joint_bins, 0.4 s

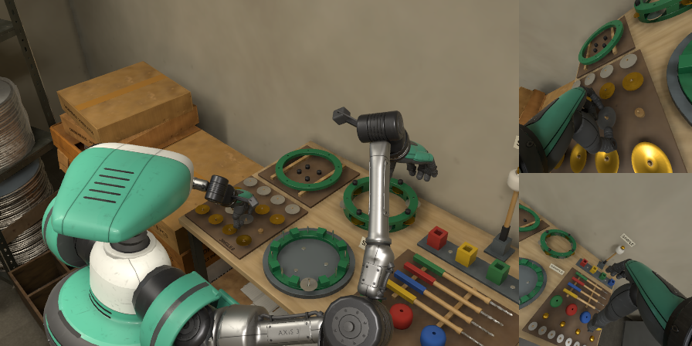R joints 132 59 -75 89 -94 98 -151, 535 -307 417, 0 0 -100, 100 0 0, 96, tips 15 -12 123, 21 106 124, 4 106 125, -13 107 122, -28 104 102. L joints 88 58 -91 119 39 -80 88, 526 200 15, 0 1 -100, -94 -33 0, 23, tips 17 -20 106, 16 -73 107, 6 -44 68, -10 -41 61, -21 -40 55. Torso joints 173. Base. Camera -223 -769 1107, 52 61 -60, 73 -68 -6

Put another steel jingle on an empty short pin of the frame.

128 128 128 128 128 128 128 255 128 128 128 128 128 128 128 128 128 128 128 128 128 128 128 130 129 131 130 132 125 126 54 128 128 128 128 128 128 128 128 128 128 128 128 128 128 128 128 128 128 128
